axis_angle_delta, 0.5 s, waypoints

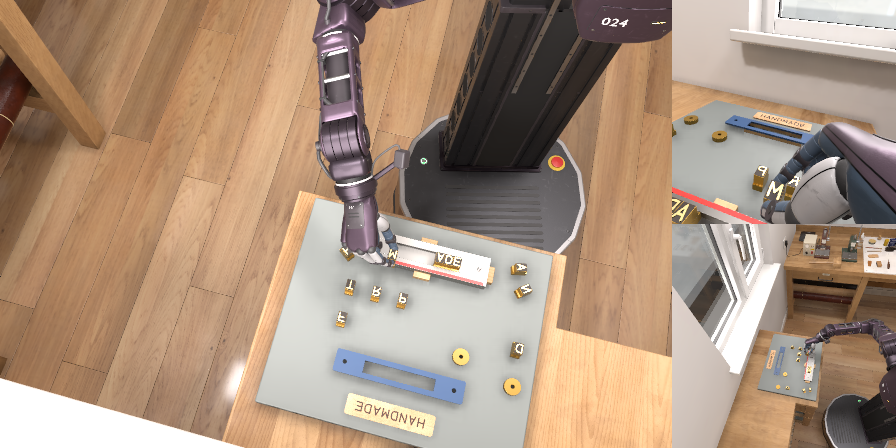R 413 -340 90, 24 53 -81, 95 -28 11, 7, tips 13 24 105, 14 50 106, 6 37 54, -8 34 49, -18 34 44. Base. Camera 722 -423 1071, -35 0 -94, -2 100 0

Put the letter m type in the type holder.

position: -1.5 6.4 -0.3; rotation: 0.18 -0.74 0.65 4.4; gripper: 0.0; thumb: 0.1 1.4 -0.4; index: 0.2 -1.4 -0.5; middle: 0.0 0.0 -0.1; ring: 0.0 0.0 -0.1; little: 0.0 0.0 0.0
base: 0.0 0.0 0.0
